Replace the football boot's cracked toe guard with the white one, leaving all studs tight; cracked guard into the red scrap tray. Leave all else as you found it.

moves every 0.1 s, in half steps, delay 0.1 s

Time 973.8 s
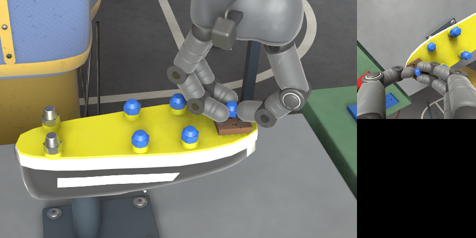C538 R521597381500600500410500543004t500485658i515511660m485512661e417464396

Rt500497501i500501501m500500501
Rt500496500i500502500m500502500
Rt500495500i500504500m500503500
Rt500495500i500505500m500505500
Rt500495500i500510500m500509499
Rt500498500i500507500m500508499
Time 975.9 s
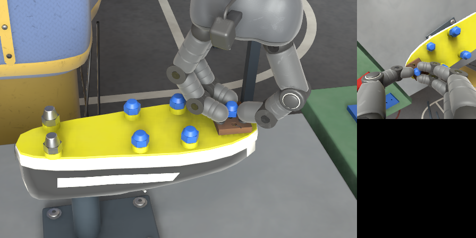C538 R520597381500600500410500544006t500482659i515510661m485511661e416464396

R502498501500498500500t500506498i500499499m500498498
Rt500504498i500498499
Rt500500499i500499500m500499500
Rt500497500i500501500m500501500
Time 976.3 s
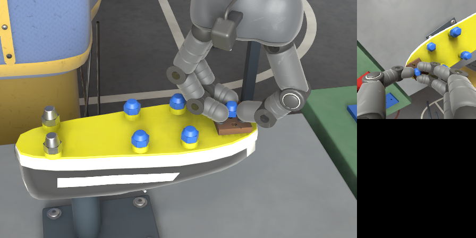C538 R521597381500600500410500543005t500484658i515511660m485511661e417464396

Rt500496500i500502500m500502500
Rt500495500i500504500m500504500
Rt500495500i500505500m500505500
Rt500496500i500509500m500510500
Rt500499500i500506500m500507500
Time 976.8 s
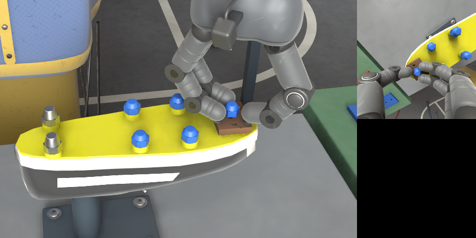C538 R521597381500600500410500543017t500478658i515517660m485517661e417464396

Rm500504500
hold
Rm500499499
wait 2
R499498502498502499500t500505500i500496500m500496500
Ri500495500m500495500
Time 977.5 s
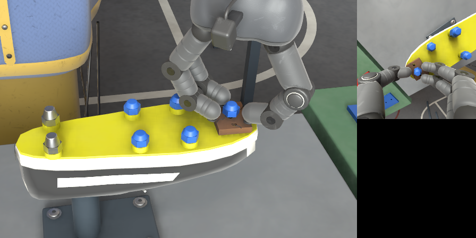C538 R521597381500600500410500543019t500479658i515520660m485520660e416464396

R500498503500502500500i500495500
Rt500503500i500495500m500495500
Rt500503500i500495500m500495500
Rt500503500i500495500m500495500
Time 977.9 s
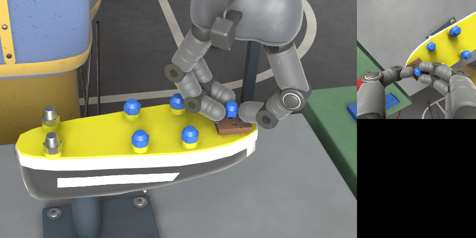C538 R521597381500600500410500544008t500484659i515513660m485514660e416464396

Rt500501500i500495500m500495500
Rt500498500i500500499m500495500
Rt500500499i500499500m500498500
R499498502500498500500t500503499i500498499m500499499
Rt500505498i500496498m500499498
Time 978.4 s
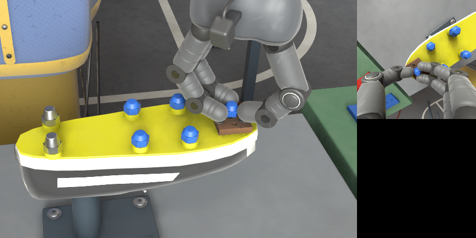C538 R520597381500600500410500544006t500483658i515512661m485511661e416464396

R502498501500498500500t500503499i500497499
Rt500500499i500499500m500499500
Rt500498500i500501500m500500501
R499498502t500496500i500503500m500502500
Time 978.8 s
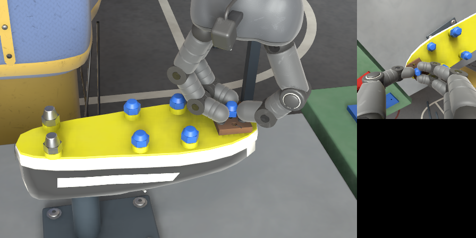C538 R521597381500600500410500543005t500484658i515511661m485512660e416464396

Rt500496500i500504500m500503500
Rt500495500i500505500m500505500
Rt500496500i500508500m500510500
Rt500498500m500510499
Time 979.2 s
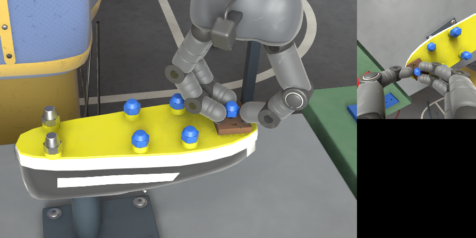C538 R521597381500600500410500543012t500480658i515515661m485514661e416464396

Rm500506499
Ri500501500m500501500
Rm500498500
hold
R500498503
R500498503500502500500t500503500i500496499m500497500
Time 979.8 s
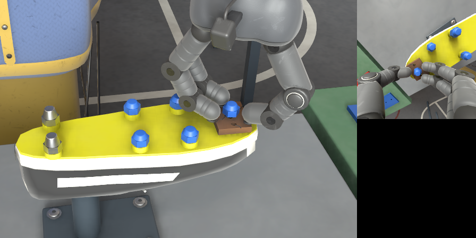C538 R521597381500600500410500543021t500478658i515521660m485521660e416464396

Rt500505500i500494499m500495500
R500498503500502500500
Rt500504500i500495500m500495500
Rt500503500i500496500m500495500
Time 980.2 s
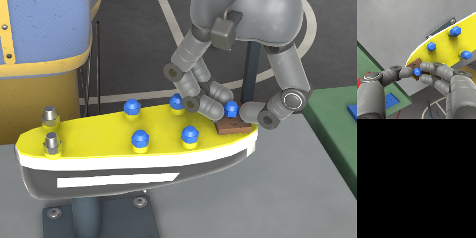C538 R521597381500600500410500544012t500482658i515516660m485517660e416464396

Rt500503500i500496500m500495500
Rt500504500i500495500m500495500
Rt500499500i500501500m500495500
Rm500495500
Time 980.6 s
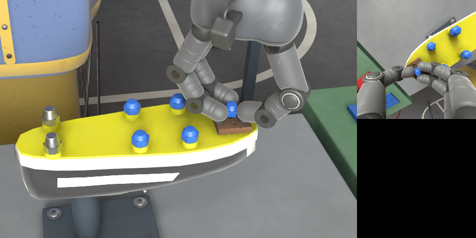C538 R521597381500600500410500544005t500484659i515512660m485511661e416464396

R499498502500498500500t500502499i500498499m500499499
Rt500504498i500496499m500499498
R500498500499498502500
Rt500501500i500500499m500499500
Rt500498500i500503500m500500501
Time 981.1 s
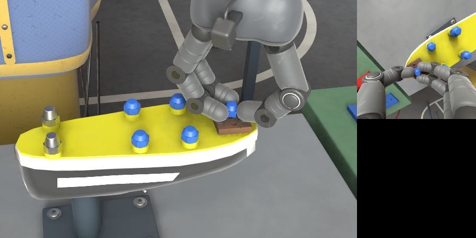C538 R521597381500600500410500543004t500485658i515511660m485511660e417464397

Rt500496500i500504500m500501501
R499498502t500495500i500505500m500503500
Rt500495500i500505500m500504500
Rt500496500i500505500m500511499
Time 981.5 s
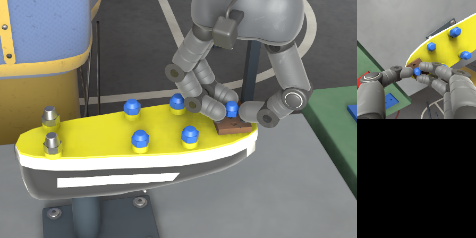C538 R521597381500600500410500543012t500480659i515516660m485513661e417464397

Rt500498500i500504500m500511499
Rm500507499
Rm500501500
hold
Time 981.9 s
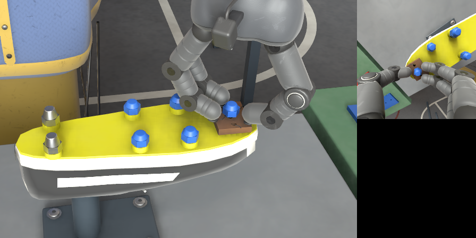C538 R521597381500600500410500543021t500478659i515520660m485522660e417464397

Rm500498500
R500498503
R500498503498502499500t500504500i500497500m500497500
Rt500505500i500495500m500495500
hold
Rt500504500i500495500m500495500
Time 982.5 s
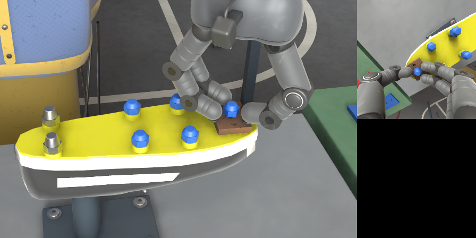C538 R521597381500600499410500544016t500480659i515518660m485519660e417464397

Rt500503500i500495500m500495500
Rt500503500i500495500m500495500
Rt500501500i500495500m500495500
Rt500499500i500501500m500495500
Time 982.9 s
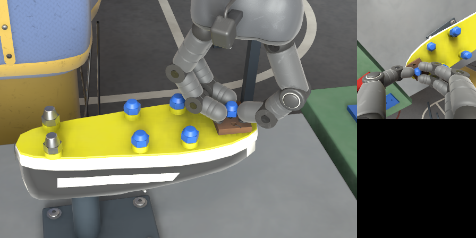C538 R521597381500600499410500544006t500484659i515512660m485512660e417463397

Ri500501500m500495500
R500498503t500501499i500498499m500499499
R500498503500498500500t500504498i500496498
Rm500499498
Rt500501500i500499500m500499500
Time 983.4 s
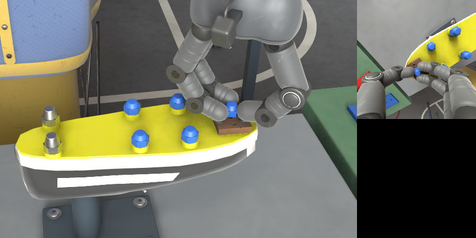C538 R521597381500600499410500543005t500484658i515511660m485511660e417463397

Rt500498501i500502501m500500501
Rt500496501i500504501m500502501
Rt500495500i500505500m500503500
Rt500495500i500505500m500505500
Rt500496500i500506500m500509500
Rt500498500
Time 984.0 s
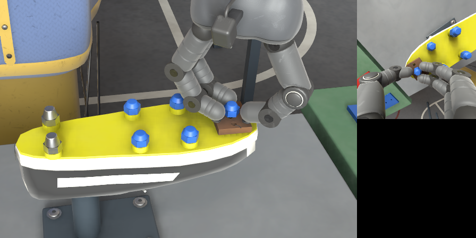C538 R521597381500600499410500543013t500479659i515516661m485514661e417463397

Rm500504499
Ri500501499
hold
Rt500501500
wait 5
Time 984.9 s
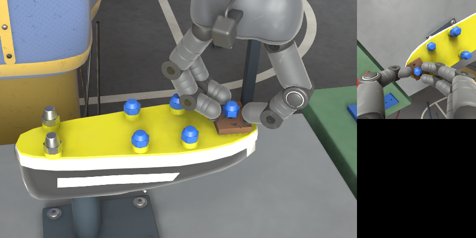C538 R521597381500600499410500543020t500478659i515520660m485520660e417463397

R500498500500502500500t500504499i500496500m500496500
R500498500500504500500t500505499i500495500m500495500
hold
Rt500503500i500495500m500495500
Rt500503500i500495500m500495500
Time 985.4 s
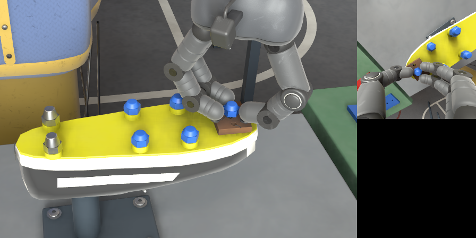C538 R521597380500600499410500544011t500482658i515516660m485516660e417464396

Rt500503500i500495500m500495500
Rt500504500i500495500m500495500
Rt500498500i500501500m500495500
R499498502500498500500t500500499i500499500m500499500
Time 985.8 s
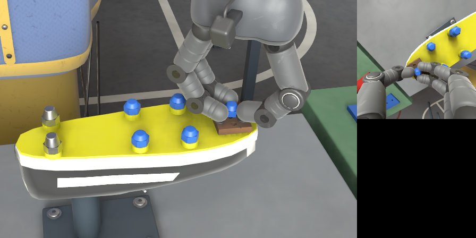C538 R521597381500600499410500544005t500485659i515512660m485512661e417464396

Rt500502498i500498499m500498498
R499498502500498500500t500505497i500496498m500497497
R500498503500498500500t500503499i500498499m500498499
Rt500501500i500500499m500499500
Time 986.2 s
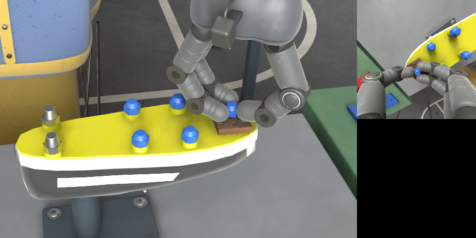C538 R521597381500600500410500543004t500485658i515511660m485511660e417464396

Rt500498501i500502501m500501501
Rt500497500i500503500m500503500
Rt500495500i500504500m500504500
Rt500495500i500505500m500505500
Rt500496500i500507500m500508500
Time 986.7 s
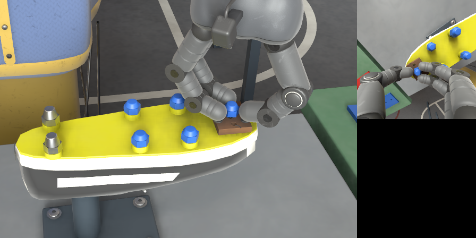C538 R521597381500600500410500543013t500480659i515515660m485515661e417463397

hold
Rm500504499
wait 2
R500498500500502500500
Rt500506500i500496500m500496500
